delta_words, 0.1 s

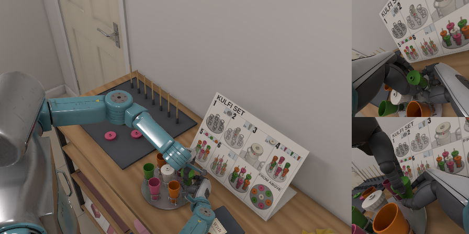R 51 1014 774, -57 44 69, 77 0 64, 16, tips 15 26 124, 15 68 125, 7 45 63. L 50 965 779, 0 100 0, -25 0 -97, 46, tips 15 -14 125, 21 -75 126, 4 -75 126. Base. Camera 1083, 0 67 74, 100 -1 0

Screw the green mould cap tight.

R down 1 tipaway 0 close 15t501522494i504479494m500500500 L cw 17 close 16t500494499i500502499m500500500
